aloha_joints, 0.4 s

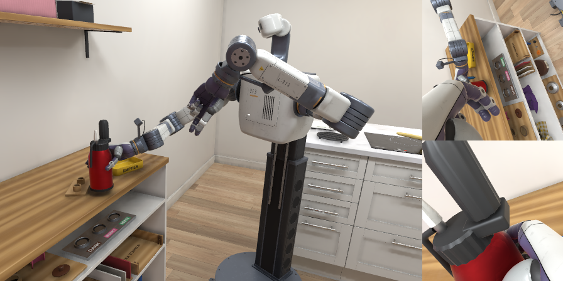R joints 37 43 -50 100 -11 -63 150, 695 -270 111, 84 35 -41, 37 -93 -1, 71, tips 15 7 125, 20 92 126, 4 92 125, -12 93 122, -28 92 108. L joints 94 39 -67 82 107 -87 -92, 618 158 333, 58 -7 -81, 53 79 31, 46, tips 15 -17 124, 24 -77 125, 6 -78 125, -10 -40 66, -21 -39 59. Torso joints 723. Base. Camera 1149 743 546, -68 -68 -29, -72 69 6
[1.649, 0.687, -1.171, 1.424, 1.862, -1.511, -1.613, 0.47, 0.015, -0.017, 0.124, 0.024, -0.077, 0.125, 0.006, -0.078, 0.125, -0.010, -0.040, 0.066, -0.021, -0.039, 0.059, 0.649, 0.754, -0.868, 1.752, -0.190, -1.105, 2.616, 0.74, 0.015, 0.007, 0.125, 0.020, 0.092, 0.126, 0.004, 0.092, 0.125, -0.012, 0.093, 0.122, -0.028, 0.092, 0.108, 0.723, 0.000, 0.000, 0.000]

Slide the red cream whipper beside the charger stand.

[1.649, 0.691, -1.170, 1.433, 1.862, -1.510, -1.608, 0.48, 0.015, -0.016, 0.124, 0.024, -0.077, 0.125, 0.006, -0.078, 0.125, -0.010, -0.040, 0.066, -0.021, -0.039, 0.059, 0.665, 0.706, -0.879, 1.744, -0.196, -1.106, 2.589, 0.58, 0.018, 0.052, 0.115, 0.021, 0.075, 0.127, 0.004, 0.075, 0.124, -0.012, 0.084, 0.122, -0.028, 0.092, 0.108, 0.723, 0.002, -0.003, -0.027]
